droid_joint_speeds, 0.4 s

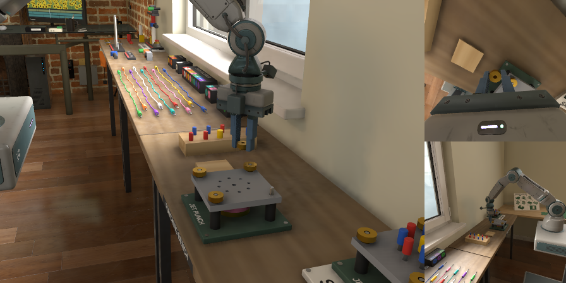R joints -8 48 -23 91 24 46 -64, 621 -75 102, 0 0 -100, 63 -77 0, 25. Torso joints 528. Base. Camera 327 -883 428, 25 90 -35, 96 -26 2

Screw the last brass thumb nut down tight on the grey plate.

[0.62, 0.05, 0.32, -0.23, -0.35, 0.06, -1.45, 1.00, 0.005, 0.000, 0.000, 0.000]
